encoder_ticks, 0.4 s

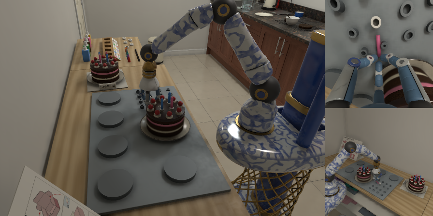R joints 45 32 23 100 -15 51 -145, 480 -217 44, 1 0 -100, -64 77 0, 9, tips 0 -12 147, 11 6 147, -11 6 146. Torso joints 494. Base. Camera 631 716 645, -19 -82 -55, -98 21 2
2559,2415,2310,3184,1876,2626,397,9,0,-12,147,11,6,147,-11,6,146,494,0,0,2048

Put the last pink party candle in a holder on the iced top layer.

2557,2432,2308,3192,1857,2603,380,9,0,-12,147,11,6,147,-11,6,146,494,0,0,2048
